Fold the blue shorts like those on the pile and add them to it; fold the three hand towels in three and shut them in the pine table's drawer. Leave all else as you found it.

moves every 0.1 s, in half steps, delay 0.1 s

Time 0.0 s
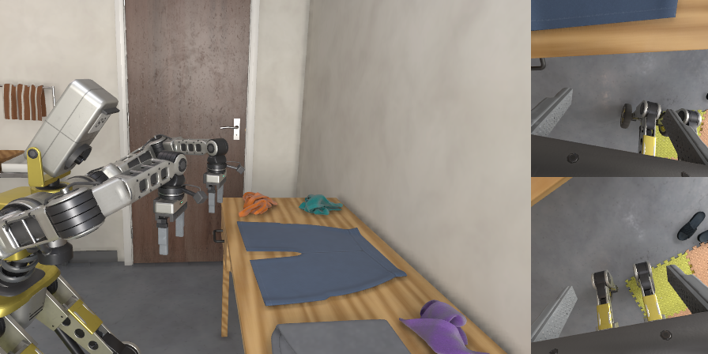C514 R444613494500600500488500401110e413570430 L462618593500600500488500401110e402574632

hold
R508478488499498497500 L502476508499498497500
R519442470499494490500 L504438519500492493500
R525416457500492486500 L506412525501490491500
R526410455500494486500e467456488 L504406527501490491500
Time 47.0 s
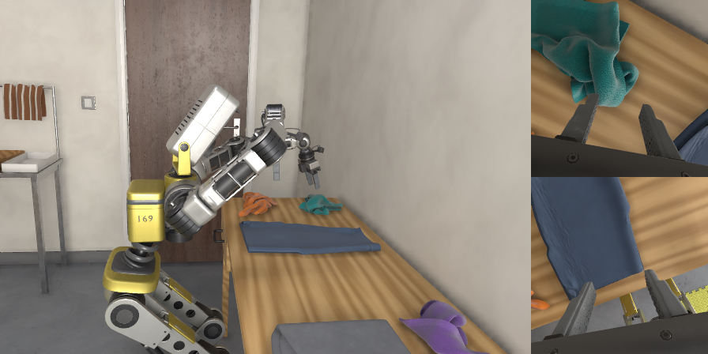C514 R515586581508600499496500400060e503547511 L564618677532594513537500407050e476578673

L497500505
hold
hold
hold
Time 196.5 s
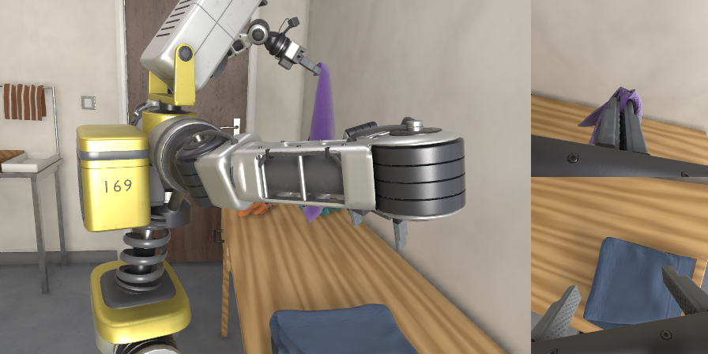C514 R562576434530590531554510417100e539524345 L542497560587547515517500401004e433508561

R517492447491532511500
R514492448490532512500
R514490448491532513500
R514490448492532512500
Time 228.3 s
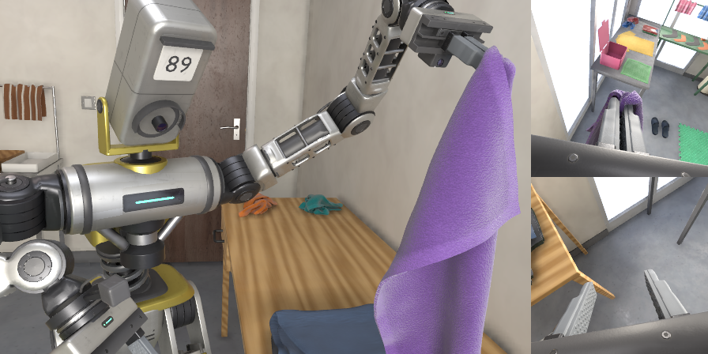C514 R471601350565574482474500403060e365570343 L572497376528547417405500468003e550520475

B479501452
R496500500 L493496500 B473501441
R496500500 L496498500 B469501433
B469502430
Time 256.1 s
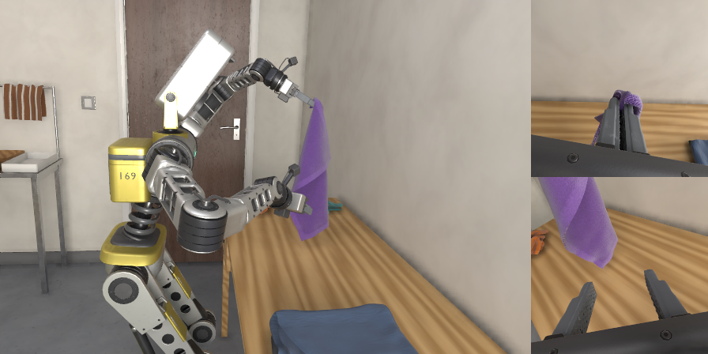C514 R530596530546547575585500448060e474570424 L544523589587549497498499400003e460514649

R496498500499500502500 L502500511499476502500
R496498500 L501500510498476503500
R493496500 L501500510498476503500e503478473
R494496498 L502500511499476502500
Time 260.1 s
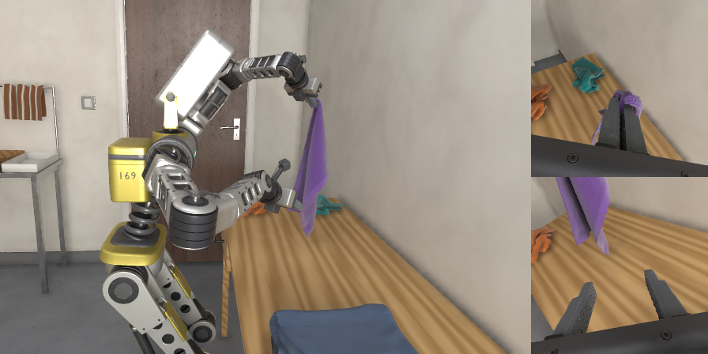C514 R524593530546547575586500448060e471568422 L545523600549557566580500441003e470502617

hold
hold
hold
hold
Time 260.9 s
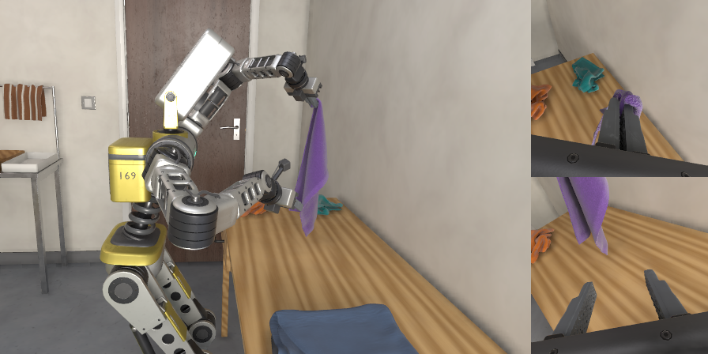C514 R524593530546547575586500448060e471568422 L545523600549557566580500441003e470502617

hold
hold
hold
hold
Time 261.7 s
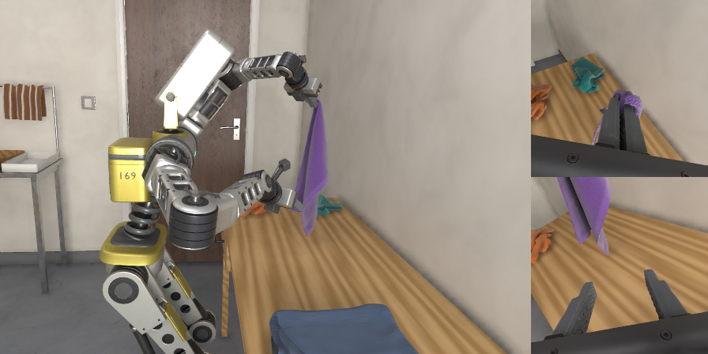C514 R524593530546547575585500448060e471568422 L545523600549557566580500441003e470502617

hold
hold
hold
hold
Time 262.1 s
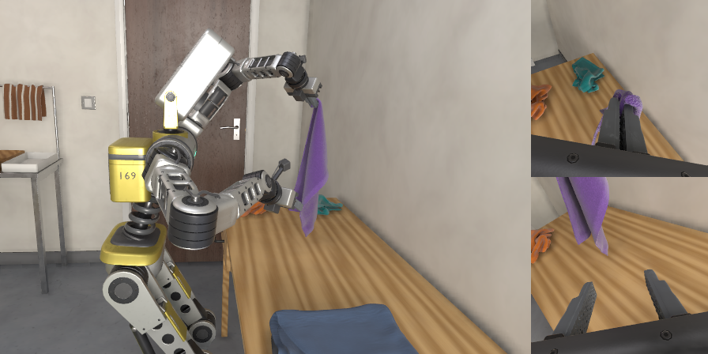C514 R524593530546547575585500448060e471568422 L545523600549557566580500441003e470502617

hold
hold
hold
hold
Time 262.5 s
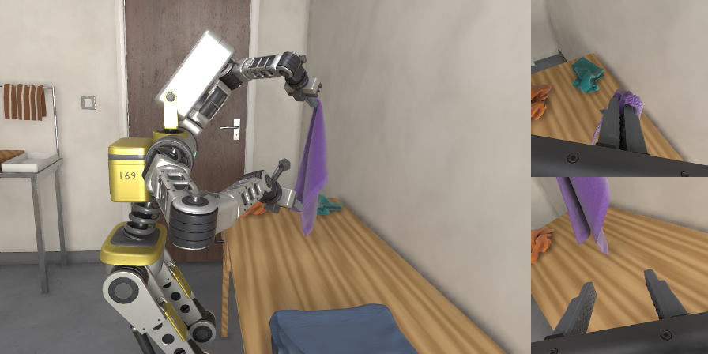C514 R524593530546547575585500448060e471568422 L545523600549557566580500441003e470502617

hold
hold
hold
hold
hold
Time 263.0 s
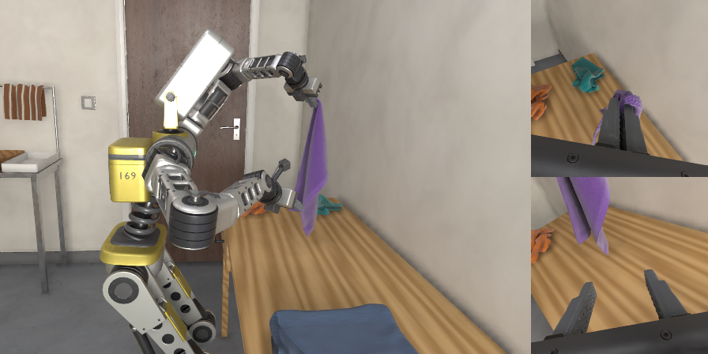C514 R524593530546547575585500448060e471568422 L545523600549557566580500441003e470502617

hold
hold
hold
hold
hold
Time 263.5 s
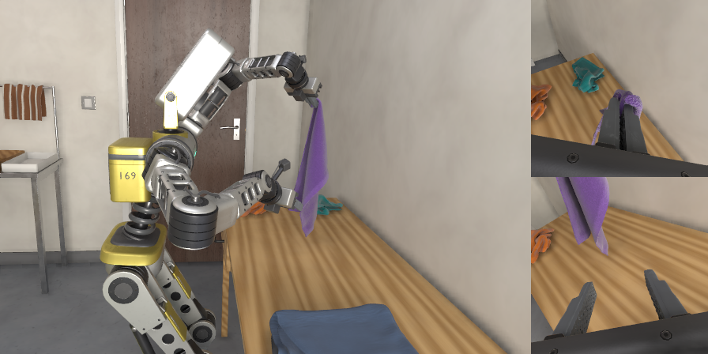C514 R524593530546547575585500448060e471568422 L545523600549557566580500441003e470502617

hold
hold
hold
hold
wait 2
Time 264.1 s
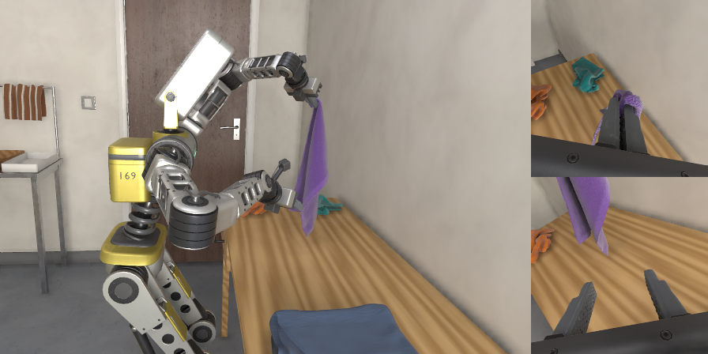C514 R524593530546547575585500448060e471568422 L545523600549557566580500441003e470502617

hold
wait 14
R497496508507506512500 L500500500500498500500
R496492517515510521500 L500500500500496500500
R496490521519512526500 L500500500500494500500
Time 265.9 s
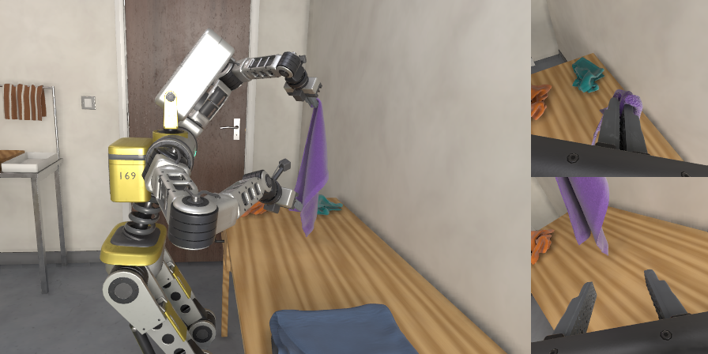C514 R523592531545547576584507446060e472569422 L545523600548558566581499441003e471502617

R497492519518512528500
R497492519518514528500 L499500502500496500500
R497490519519514526500 L499500502500496500500
R497490519517512525500 L499500502500494500500
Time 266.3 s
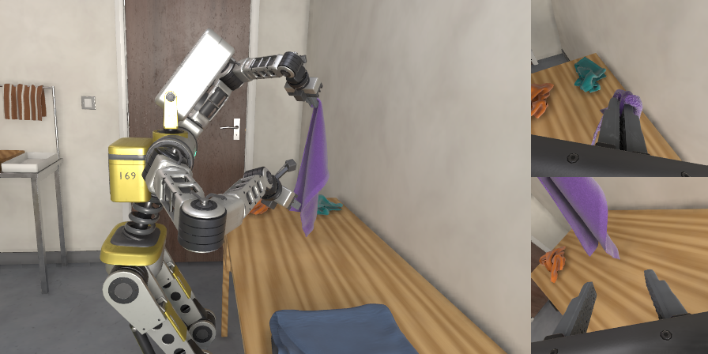C514 R523590535543546578574531441060e476571425 L545523600546558567583499444003e471502616

R497490519517512525500
R497490519519512526500 L500500500502496501500
R495492518519512526500 L500498500500496500500
R497492519517512525500 L500498500500496500500
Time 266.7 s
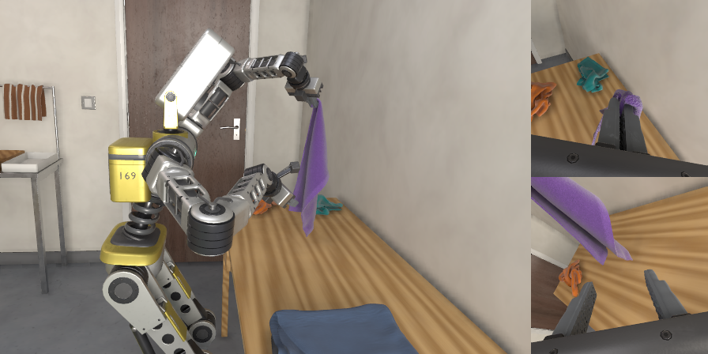C514 R522588540541543580559555440060e479574427 L545523600544558569585500447003e472502615

R497490519517512525500 L500500500500496500500e494494487
R497490519516512527500 L500500500500494500500e491490485
R495490518518512528500 Le492492486
R497490519519514526500 L500500500500496500500
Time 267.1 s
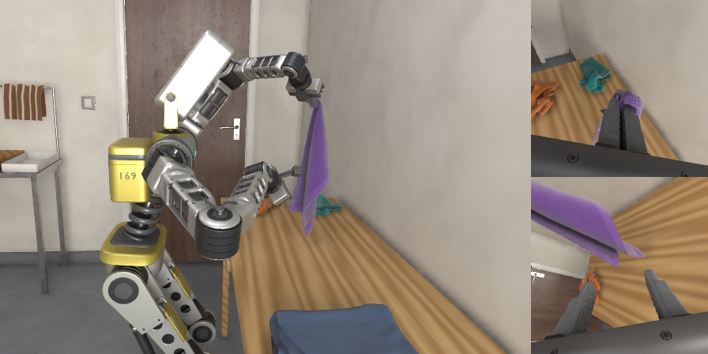C514 R521586543540542581543570443060e483577430 L545523600542558570586500449003e471500612

R497490519517514525500 L499500502500496500500
R497490519517512525500 L499500502500496500500
R497490519517512525500e515512514 L499500502500494500500
R497490519519512526500
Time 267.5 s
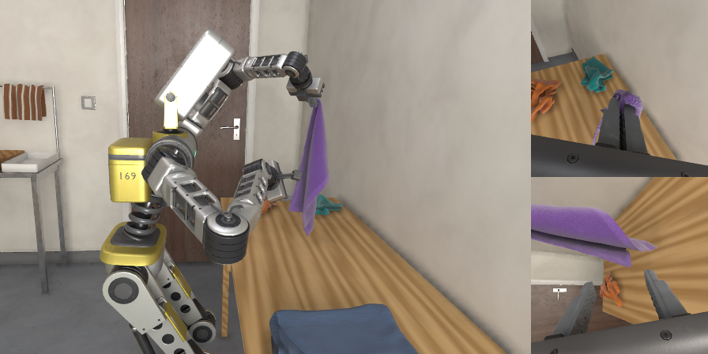C514 R521584548540539583522584450060e486580434 L544523601540558571587500451003e471501611

R497492519519512526500 L500500500500496500500
R498492518516512527500 L500500500501496498500
R498490518516512527500 L500500500503496499500
R497490519517514525500 L500500500502496501500
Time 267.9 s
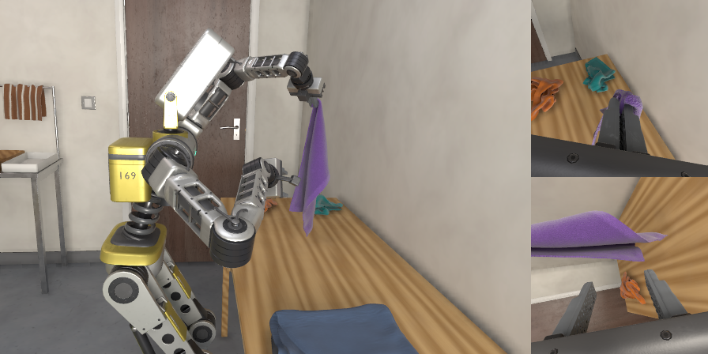C514 R520582552540536584497592461060e489585438 L545523601538557573589500454003e472501610

R497490519519512526500 L499498502500494500500
R497490519518510528500 L499498502500494500500
R498492518515510529500 L500500500500496500500
R495494518515508529500 L500502500500496500500
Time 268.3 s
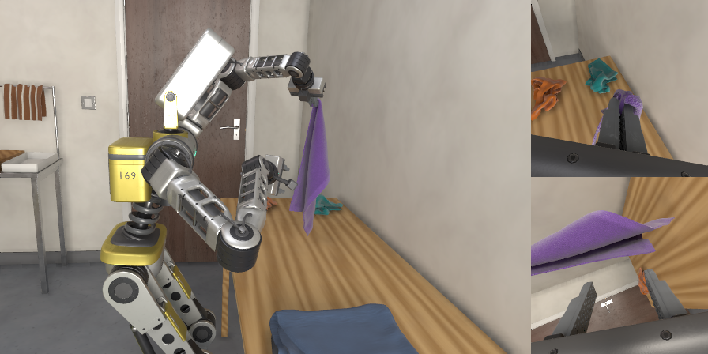C514 R519580556541534585478594473060e492589444 L544523601535557574590500457003e473501609

R495494518515508529500 L499500502500494500500
R495492518517508530500
R497492519517508530500 L498500499500496500500
R497492519515508529500 L498500499500494500500
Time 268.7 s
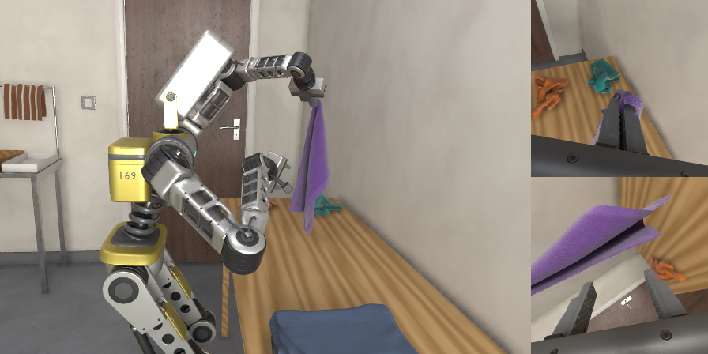C514 R518578560538533586456589486060e494594449 L544523601533557575591500459003e473502608

R497492519515508529500
R495492518517508530500 L499500502500496500500
R495492518517508530500 L499498502500494500500
R497492519515508529500
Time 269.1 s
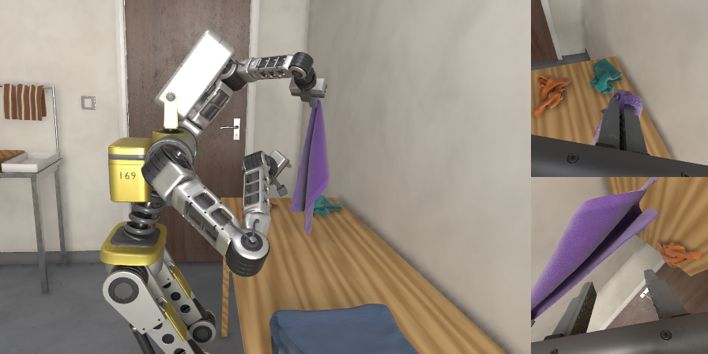C514 R518577564536531588437578499060e496598455 L544523601531557576593500462003e474502606

R497494519515508529500 L500500500500496500500
R495494518515508529500 L499500502501494498500
R495492518518508528500
R497490519518508528500 L500500500500496500500
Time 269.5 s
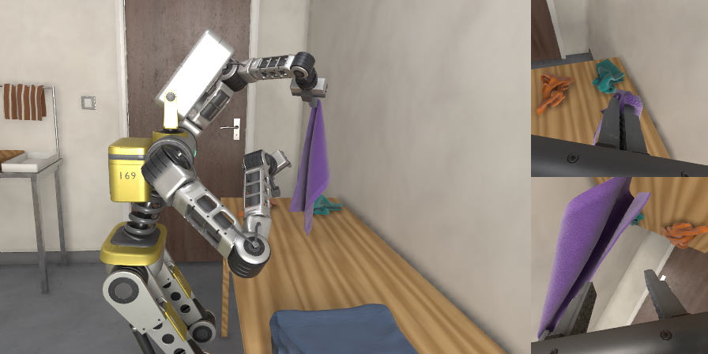C514 R517575568535529589422561511060e496603462 L544523601528557577594500466003e475502605

R497492519515508529500e504516531 L500500500500496500500
R498492518515508529500e502514530 L500500500500494500500
R498492518515508529500 L497500501500494500500
R497492519517508530500 L497500501500496500500
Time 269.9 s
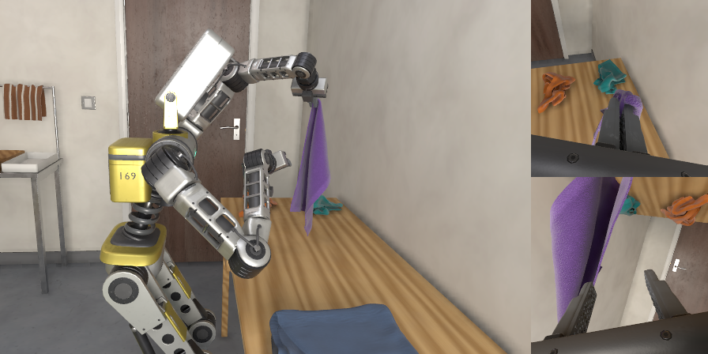C514 R516573572535526590412541522060e496607469 L544523601526557578595500469003e475503604

R494492520517508530500 L499500502500496500500
R495492518515508529500 L500500500500494500500
R498492518515508529500
R498492518517508530500 L500500500500496500500
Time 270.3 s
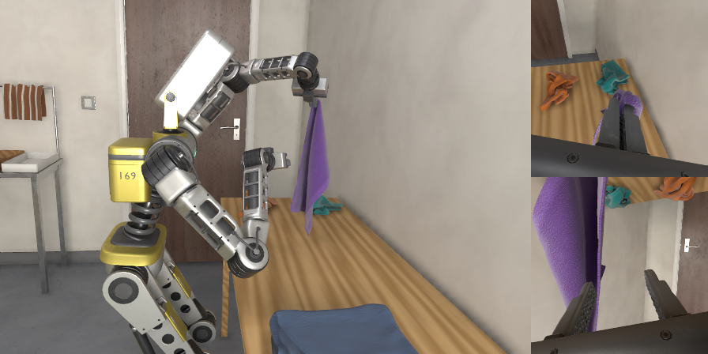C514 R515571576535523591407518531060e495611477 L544523601523557579596500472003e476504603

R498492518515508529500 L499500502500494500500
R498496511508504517500
hold
hold
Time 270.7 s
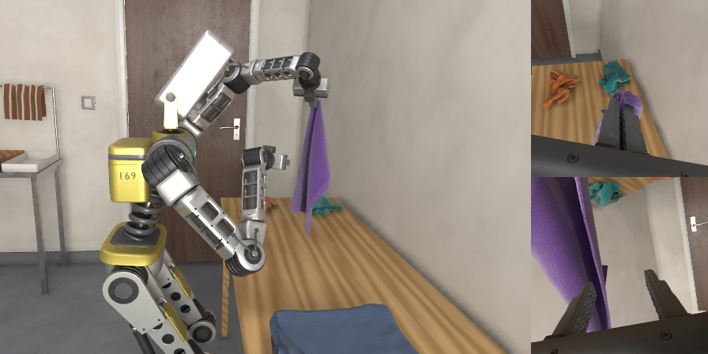C514 R515570579535521591407499536060e493614482 L544523601521557579597500474003e477504602

hold
hold
hold
hold
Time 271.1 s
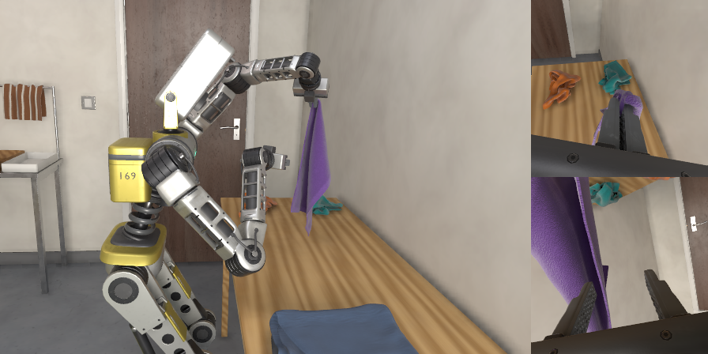C514 R515570579535521591407500536060e493614482 L544523601521557579597500474003e477504602

hold
hold
hold
hold
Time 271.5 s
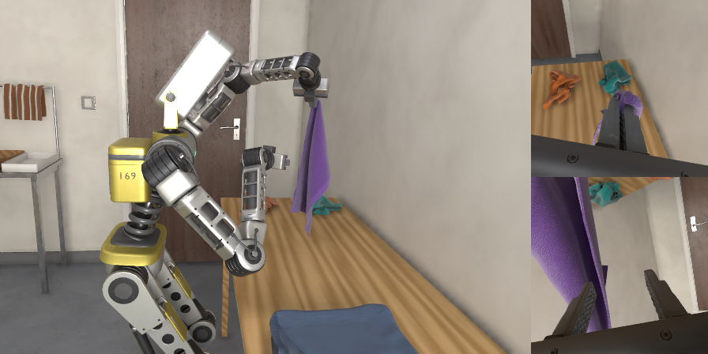C514 R515570579535521591407500536060e493614482 L544523601521557579597500474003e477504602

hold
hold
hold
hold
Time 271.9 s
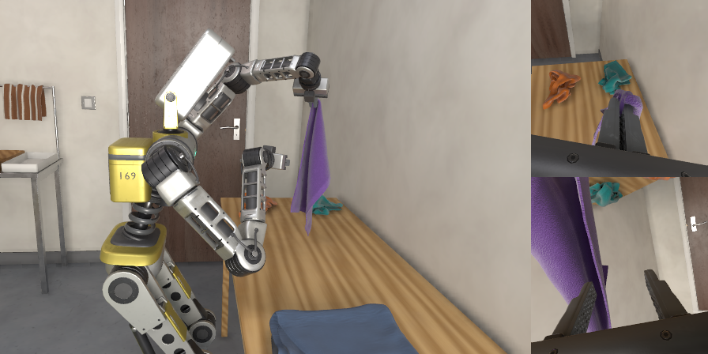C514 R515570579535521591407500536060e493614482 L544523601521557579597500474003e477504602

hold
hold
hold
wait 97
R510536495500502500490
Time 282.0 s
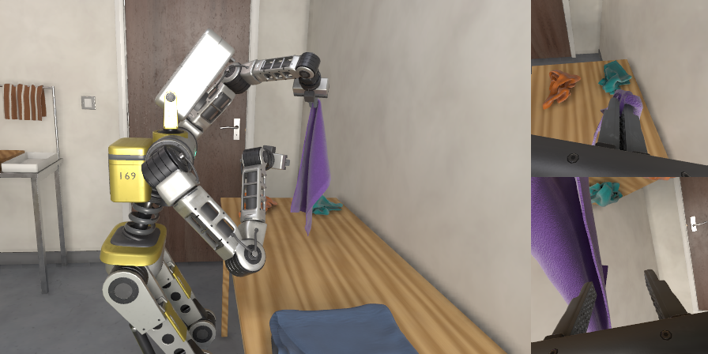C514 R515570579535521591407500536060e493614482 L544523601521557579597500474003e477504602

R521572490500504500500
R525588487499504502500
R525588487
R526586486498502499500
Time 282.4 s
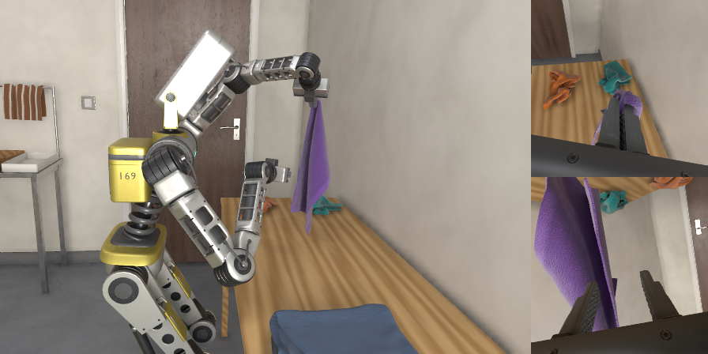C514 R519585577537521590408499538050e483620473 L544523601521557579597500474003e477504602

R525584487498504499500
R519568500
R512552515
R510544521
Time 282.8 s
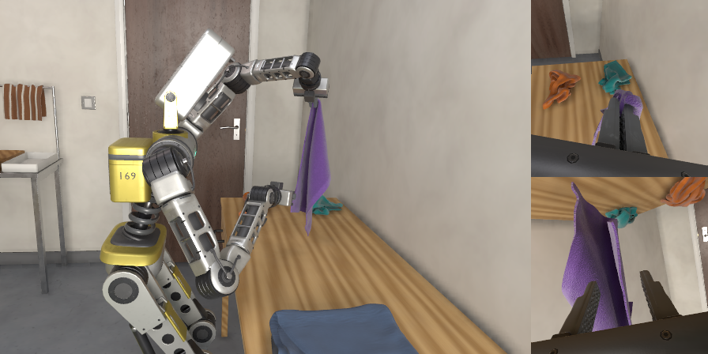C514 R524601576539522590408500540050e476623469 L544523601521557579597500474003e477504602

R508544521
R508542521e496504510
R507540519
R505524510
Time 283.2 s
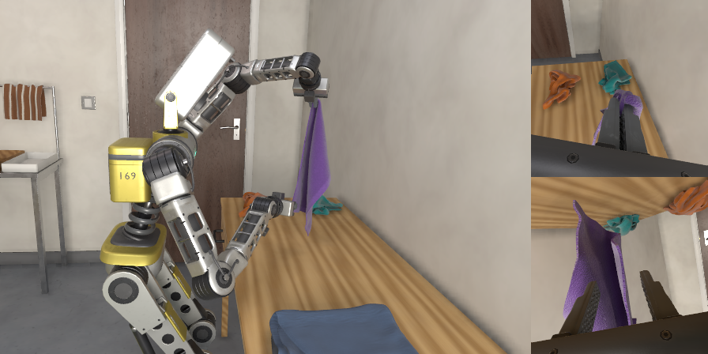C514 R526610581539522590408500540050e475624471 L544523601521557579597500474003e477504602

hold
R500500500
hold
R501500503499500502497
R506504513
